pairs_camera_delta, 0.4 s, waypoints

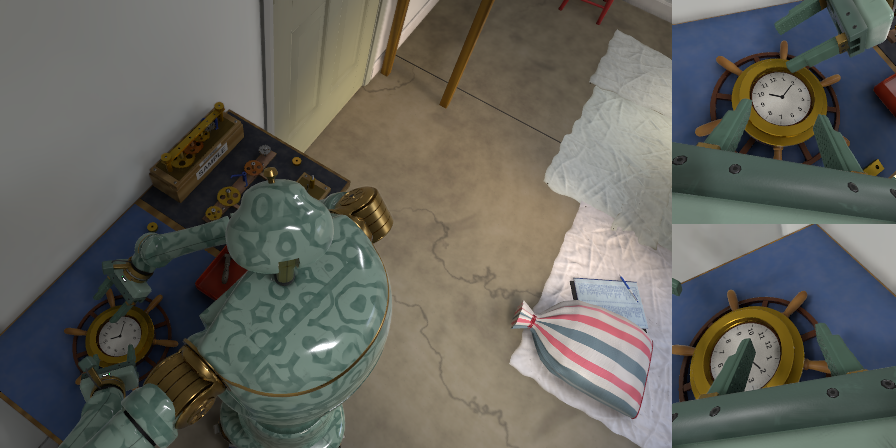R -584 212 1314, -66 71 23, -65 -70 28, 68. L -530 314 1228, -30 -36 88, 94 -24 23, 69. Base. Camera 1396, 10 -47 -88

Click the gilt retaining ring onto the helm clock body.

R: position x=+37 y=-54 z=-26 rotation rx=+1.2 ry=-5.0 rz=-9.9 grip=+2 | L: position x=-31 y=+10 z=-41 rotation rx=+0.6 ry=-3.1 rz=-6.0 | base forward=+0 left=+0 turn_left=+0.0
